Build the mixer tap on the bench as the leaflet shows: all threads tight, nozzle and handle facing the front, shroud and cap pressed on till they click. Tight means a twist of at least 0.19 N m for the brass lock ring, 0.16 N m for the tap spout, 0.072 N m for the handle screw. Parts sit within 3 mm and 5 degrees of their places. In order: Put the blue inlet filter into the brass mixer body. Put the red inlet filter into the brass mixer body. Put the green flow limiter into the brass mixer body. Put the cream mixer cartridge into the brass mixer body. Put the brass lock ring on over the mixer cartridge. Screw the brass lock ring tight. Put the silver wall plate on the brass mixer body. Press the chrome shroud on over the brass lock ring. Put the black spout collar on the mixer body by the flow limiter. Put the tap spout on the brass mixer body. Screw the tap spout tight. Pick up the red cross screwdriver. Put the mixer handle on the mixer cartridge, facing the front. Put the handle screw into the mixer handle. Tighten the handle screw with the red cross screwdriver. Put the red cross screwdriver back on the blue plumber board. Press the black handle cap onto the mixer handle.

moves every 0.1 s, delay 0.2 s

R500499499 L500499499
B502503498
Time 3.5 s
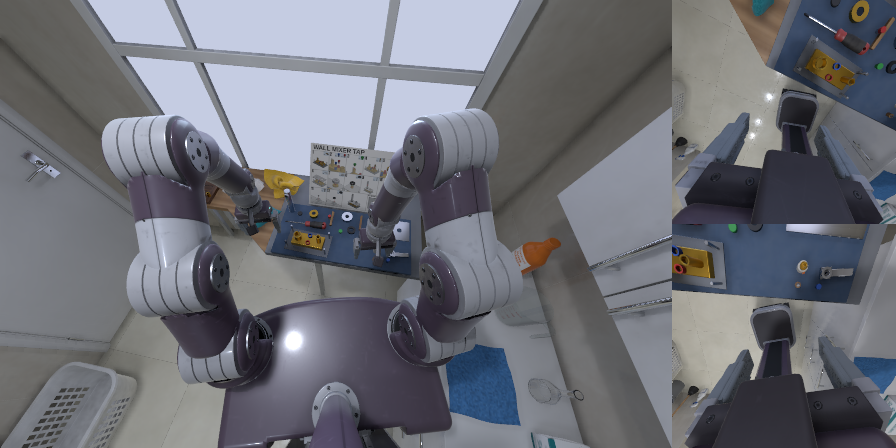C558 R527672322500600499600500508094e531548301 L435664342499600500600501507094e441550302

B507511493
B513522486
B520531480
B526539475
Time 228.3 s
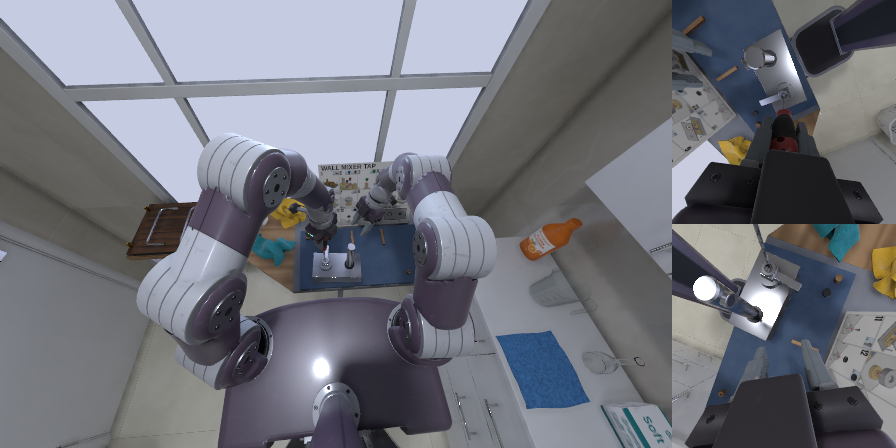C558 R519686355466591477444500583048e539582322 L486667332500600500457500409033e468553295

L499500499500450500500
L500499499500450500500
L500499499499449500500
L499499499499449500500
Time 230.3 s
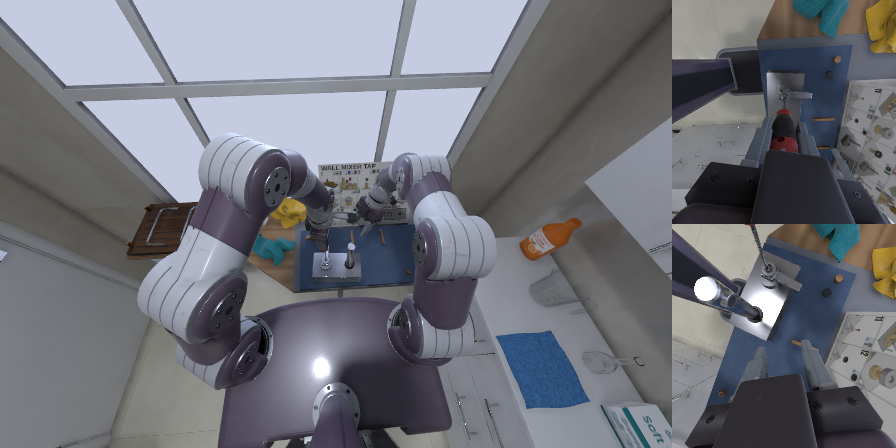C558 R519686355466591477444500583048e539582322 L486667333500600500518500598033e468553296

L499506499501541500500
L499506499501550499500
L499506499501552499500
L499506499501552500500
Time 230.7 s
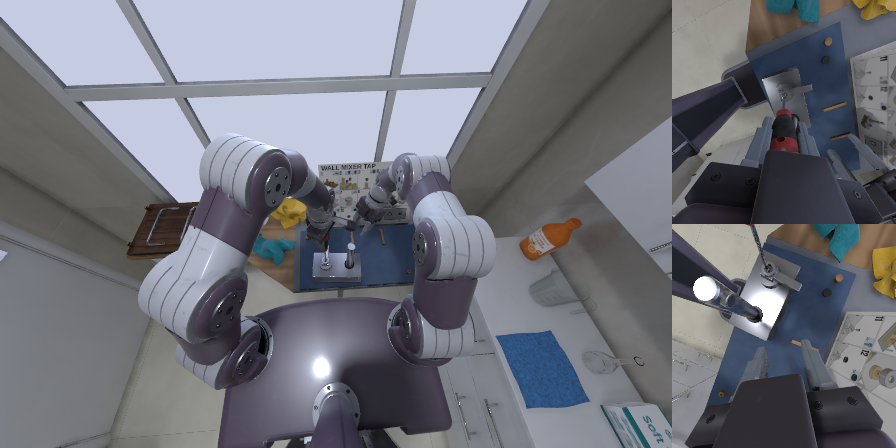C558 R519687355466591477444500583048e539583323 L486667333500600500564500577033e468553296

L500506499501552500500
L499507499500552500500
L499507499500552499500
L499507498501551499500
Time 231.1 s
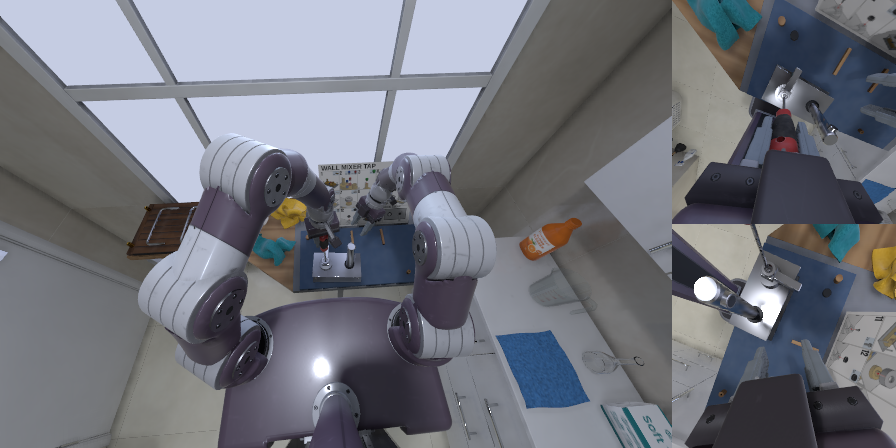C558 R519686355466591477444500583048e539583323 L486667333499600499600501509033e468554297

L499507498501551499500
L499507498501552499500
L499507498500552500500
L499507499500552500500
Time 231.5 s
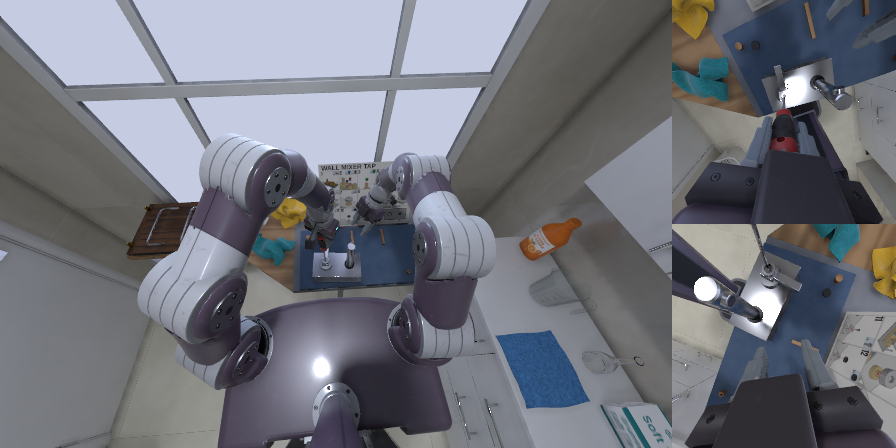C558 R519686355466591477444500583048e539583323 L486667333500600500577500436033e468554296

L499507498500552499500
L499507498500552499500
L499507498501552500500
L499507498501552500500
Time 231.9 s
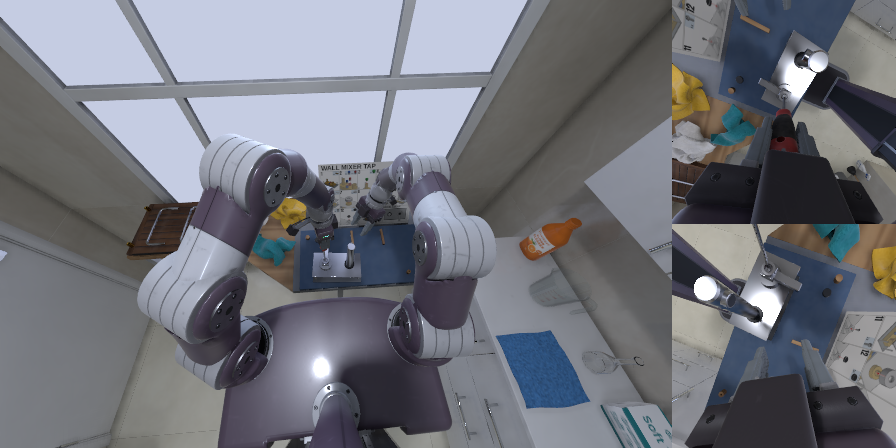C558 R519686355466591477444500583048e539582322 L486667333500600500509500400033e468554296

L499507498500552500500
L499507498500552500500
L498507498500552499500
L498507498500552499500
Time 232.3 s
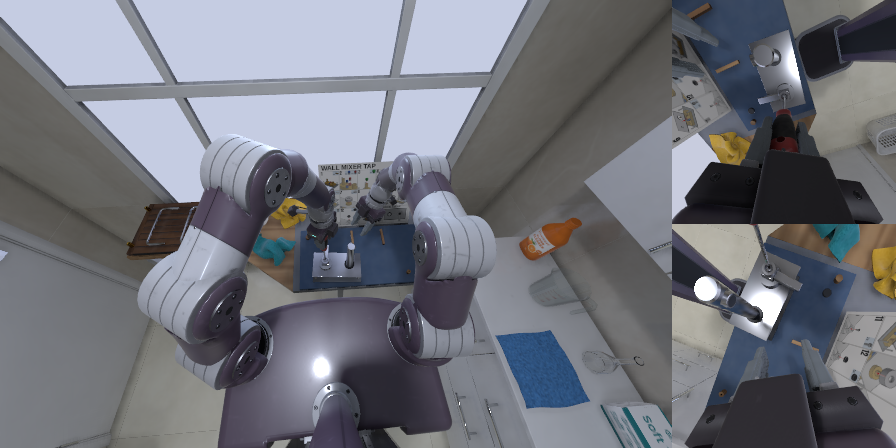C558 R519686355466591477444500583048e539582323 L486667333500600500436500423033e468554296

L498507498501551500500
L499507498501552500500
L499507499500549500500
L498507499500530500500
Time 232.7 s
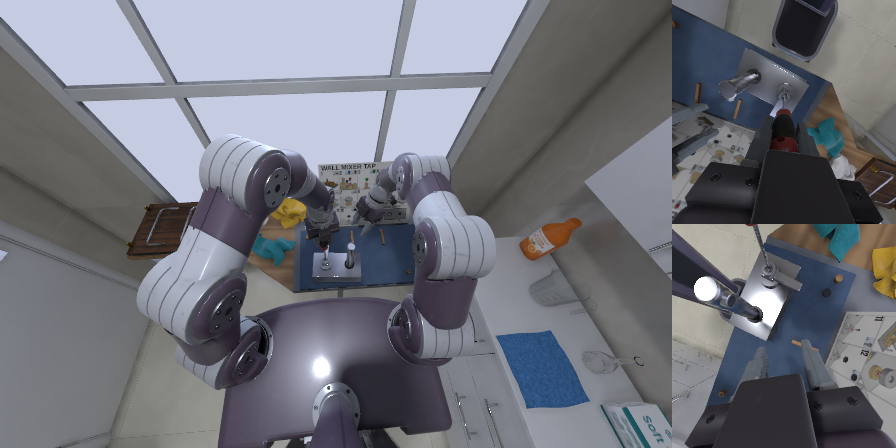C558 R519686355466591477444500583048e539582323 L486667333500600500400500491033e468554296

hold
hold
hold
L499503498
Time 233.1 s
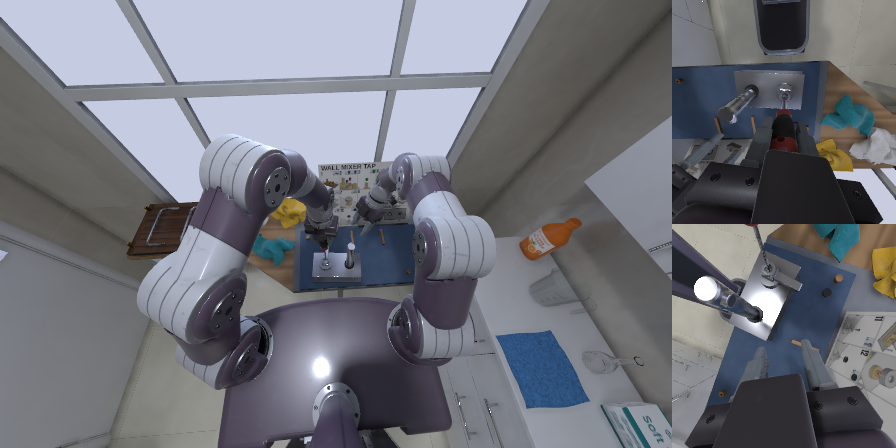C558 R519686355466591477444500583048e539582323 L486667333500600499401500517033e468554297

L499500498501498500500
L499499499500480500500
L499499499500460501500
L499499498500451501500
L500499498500450500500
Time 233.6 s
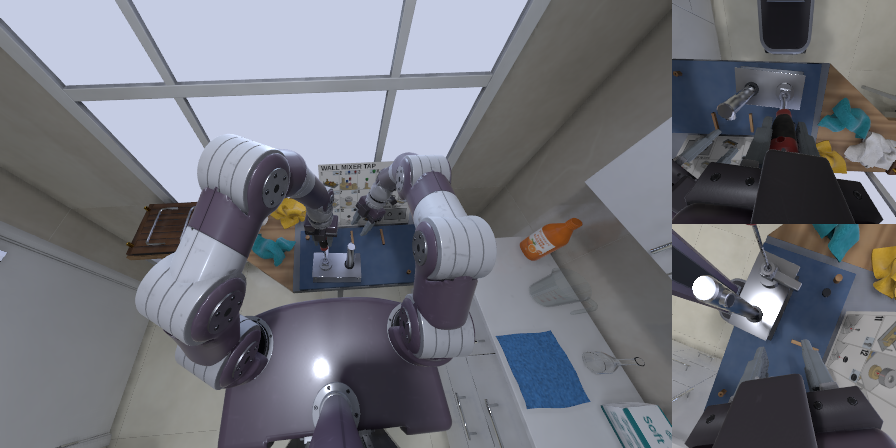C558 R519686355466591477444500583048e539582322 L486667333500600500400500494033e468553295

L500499498500449500500
L499499499500449501500
L499499499500450501500
L500500499500450500500
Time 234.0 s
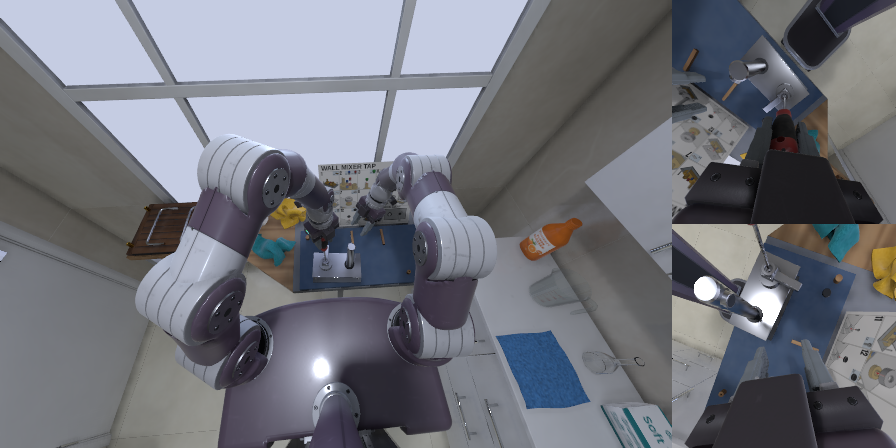C558 R519686355466591477444500583048e539582322 L486667332500600500433500425033e468553295

L500500499500450500500
L499499498500449500500
L499499498500449500500
L499499499500450500500
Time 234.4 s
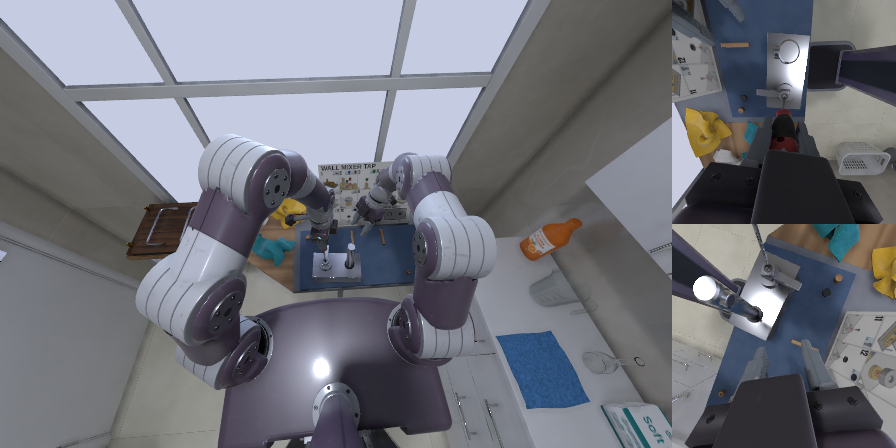C558 R519686355466591477444500583048e539582322 L486667333500600500505500400033e468553295

L500499499500450500500
L500499499500449500500
L499499499500449500500
L499500499500450500500
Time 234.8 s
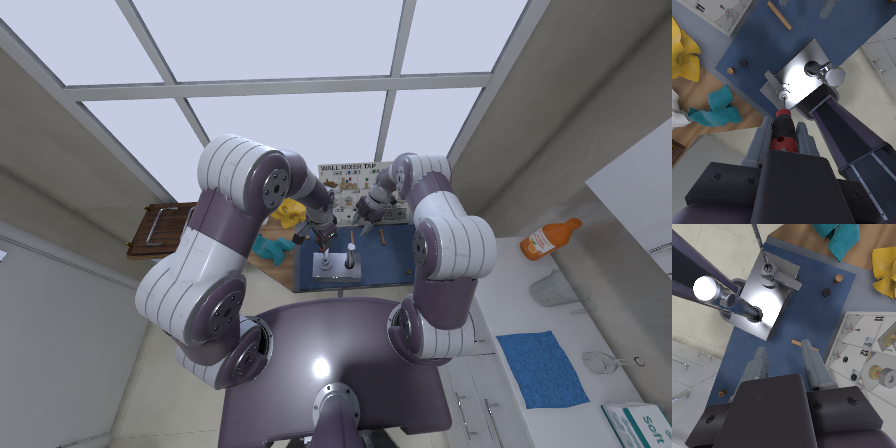C558 R519686355466591477444500583048e539582322 L486667332500600500574500433033e468553295

L500500498500450500500
L500499498500449500500
L499499499500450500500
L499499499500450500500
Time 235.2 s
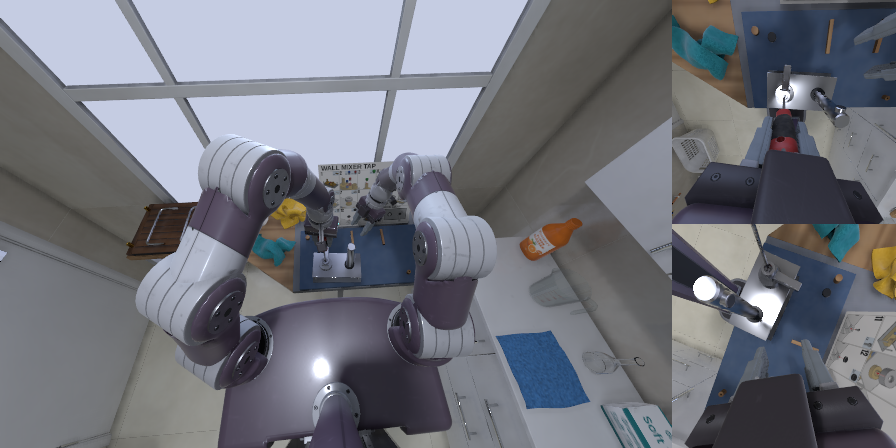C558 R519686355466591477444500583048e539582322 L486667332500600500600500506033e468553295

L500499499500449500500
L500499499500450500500
L499499499500450500500
L499499499500453500500
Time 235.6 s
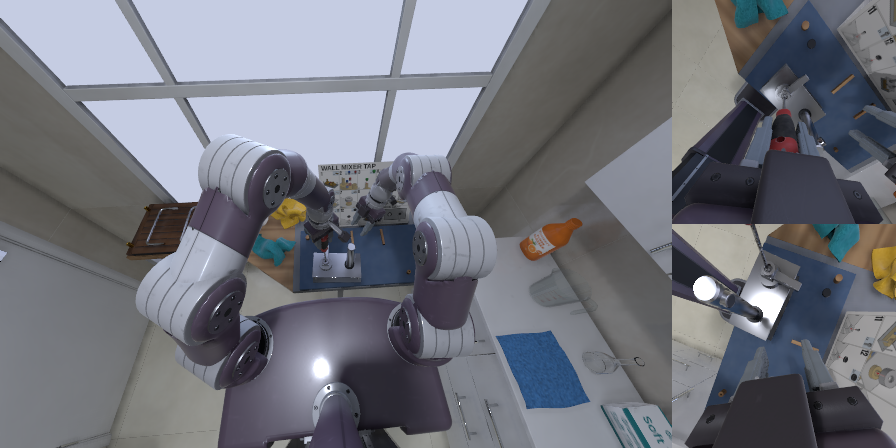C558 R519686355466591477444500583048e539582322 L486667332500600500567500575033e468553295

L500502498500471500500
L500504498
L500504499500499500500
L500505499500504499500
